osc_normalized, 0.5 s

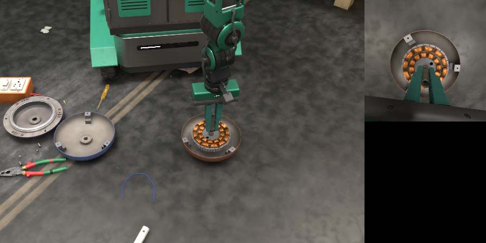R 663 95 80, 0 1 -100, 0 -100 -1, 14. Camera 1452 -133 976, -67 11 -73, 15 99 2

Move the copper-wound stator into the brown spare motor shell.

[0.001, 0.000, -0.009, 0.000, 0.000, 0.000, 0.37]
